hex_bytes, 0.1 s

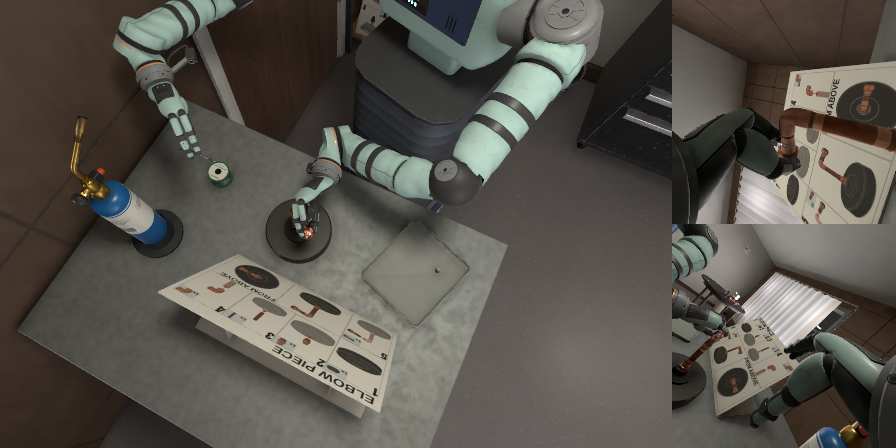R -283 709 412, 25 82 -51, 33 -57 -75, 81, tips 13 -10 103, 18 89 104, 3 90 105. L -66 823 265, 2 48 -88, 58 70 40, 10, tips 12 -25 104, 12 -56 105, 5 -38 52. Base. Camera 979, -1 95 32, 100 1 0

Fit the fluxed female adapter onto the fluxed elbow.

8018038028008008000008008008008008008008008008008028058057EC80E7FFFFF800800800800800800800800800800800800
